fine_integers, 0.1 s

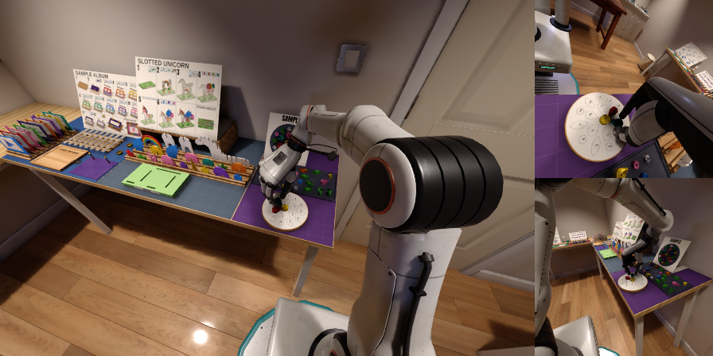R 462 253 53, 0 0 -100, -73 68 0, 10, tips 21 43 177, 22 86 179, 9 63 97, -14 58 86, -31 57 77. Camera 20 177 611, 68 17 -71, 25 -97 0
46227,25330,5268,12583,-28764,-8,1024,2139,4287,17718,2248,8568,17853,938,6315,9690,-1377,5829,8582,-3066,5685,7680

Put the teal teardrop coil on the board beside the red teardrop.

46053,25142,5282,12586,-28773,-9,1704,2138,3884,17718,2143,9233,17853,938,6215,9940,-1377,5826,8780,-3016,5635,7880
